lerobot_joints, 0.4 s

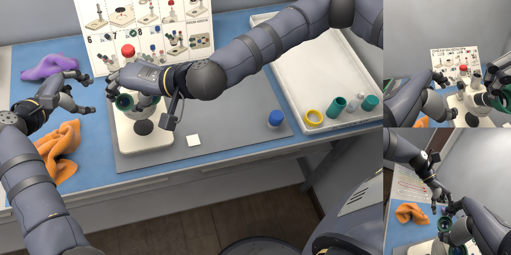R joints 73 13 -95 97 13 -57 82, 570 125 1081, 34 23 -91, 82 41 41, 35, tips 15 21 124, 24 70 125, 6 70 125, -10 43 56, -22 42 51. L joints 45 27 -29 56 95 -59 -26, 669 172 1035, -10 -65 -75, -89 40 -24, 56, tips 15 -11 124, 24 -82 126, 6 -83 126, -10 -40 66, -21 -39 60. Torso joints 853. Base. Camera 158 287 1671, 39 -34 -86, -63 -78 2
{"right_j1.pos": 73.4, "right_j2.pos": 13.1, "right_j3.pos": -95.4, "right_j4.pos": 96.7, "right_j5.pos": 12.6, "right_j6.pos": -57.0, "right_j7.pos": 82.2, "right_grip.pos": 36, "right_thumb_x.pos": 14.8, "right_thumb_y.pos": 20.7, "right_thumb_z.pos": 124.2, "right_index_x.pos": 23.9, "right_index_y.pos": 70.2, "right_index_z.pos": 125.5, "right_middle_x.pos": 6.5, "right_middle_y.pos": 70.4, "right_middle_z.pos": 124.8, "right_ring_x.pos": -9.8, "right_ring_y.pos": 42.9, "right_ring_z.pos": 56.0, "right_little_x.pos": -21.8, "right_little_y.pos": 42.1, "right_little_z.pos": 50.8, "left_j1.pos": 44.8, "left_j2.pos": 27.3, "left_j3.pos": -28.6, "left_j4.pos": 55.9, "left_j5.pos": 95.2, "left_j6.pos": -59.1, "left_j7.pos": -25.9, "left_grip.pos": 59, "left_thumb_x.pos": 15.0, "left_thumb_y.pos": -11.1, "left_thumb_z.pos": 124.3, "left_index_x.pos": 23.8, "left_index_y.pos": -82.2, "left_index_z.pos": 125.6, "left_middle_x.pos": 6.2, "left_middle_y.pos": -82.8, "left_middle_z.pos": 125.5, "left_ring_x.pos": -9.9, "left_ring_y.pos": -39.9, "left_ring_z.pos": 65.8, "left_little_x.pos": -21.2, "left_little_y.pos": -38.9, "left_little_z.pos": 59.5, "t1.pos": 853.3, "forward.pos": 0.0, "left.pos": 0.0, "turn_left.pos": 0.0}

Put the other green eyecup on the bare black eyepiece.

{"right_j1.pos": 72.8, "right_j2.pos": 13.6, "right_j3.pos": -95.4, "right_j4.pos": 95.5, "right_j5.pos": 12.6, "right_j6.pos": -54.9, "right_j7.pos": 81.9, "right_grip.pos": 20, "right_thumb_x.pos": 15.9, "right_thumb_y.pos": 34.3, "right_thumb_z.pos": 121.3, "right_index_x.pos": 22.9, "right_index_y.pos": 62.6, "right_index_z.pos": 123.7, "right_middle_x.pos": 6.3, "right_middle_y.pos": 64.9, "right_middle_z.pos": 123.5, "right_ring_x.pos": -10.0, "right_ring_y.pos": 42.3, "right_ring_z.pos": 55.9, "right_little_x.pos": -21.3, "right_little_y.pos": 41.7, "right_little_z.pos": 50.9, "left_j1.pos": 44.8, "left_j2.pos": 27.3, "left_j3.pos": -28.6, "left_j4.pos": 55.9, "left_j5.pos": 95.2, "left_j6.pos": -59.1, "left_j7.pos": -25.8, "left_grip.pos": 59, "left_thumb_x.pos": 15.2, "left_thumb_y.pos": -10.5, "left_thumb_z.pos": 124.4, "left_index_x.pos": 23.7, "left_index_y.pos": -82.8, "left_index_z.pos": 125.6, "left_middle_x.pos": 6.9, "left_middle_y.pos": -82.7, "left_middle_z.pos": 125.5, "left_ring_x.pos": -9.9, "left_ring_y.pos": -40.0, "left_ring_z.pos": 65.9, "left_little_x.pos": -21.1, "left_little_y.pos": -39.5, "left_little_z.pos": 58.8, "t1.pos": 853.3, "forward.pos": 0.2, "left.pos": 0.0, "turn_left.pos": 0.0}
